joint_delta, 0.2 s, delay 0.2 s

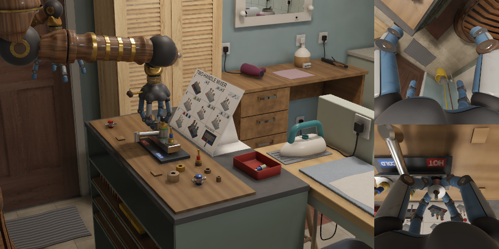R joints 6 83 -105 82 85 -74 33, 657 133 110, 0 0 -100, 71 71 0, 38, tips 0 -29 178, 28 0 179, 0 29 178, -29 0 179. L joints -73 -66 101 143 83 -115 122, 343 487 283, 0 0 -100, 0 -100 0, 195, tips 0 110 179, 110 0 179, 0 -110 179, -110 0 179. Torso joints 452. Base. Camera -133 -1830 884, 40 85 -35, 90 -43 -1

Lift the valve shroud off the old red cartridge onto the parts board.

R508544531528536462508485t500511494i480500491m500483492r520499490 L499499503500503499501500 T498 B500500500
